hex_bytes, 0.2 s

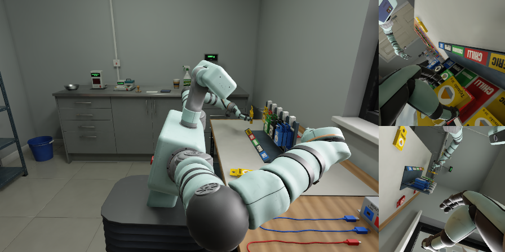R 384 258 579, 82 42 39, -33 -21 92, 65, tips 13 0 104, 18 78 105, 3 78 105. L 377 406 1332, 96 22 -16, 18 -9 98, 51, tips 13 -8 105, 18 -71 106, 4 -71 105. Base. Camera 538, 0 33 94, 100 0 0

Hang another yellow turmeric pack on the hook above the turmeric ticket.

80080480280080080030380080080080080080080080080081293F85C7108297078D0800800800800800800800800800800800800
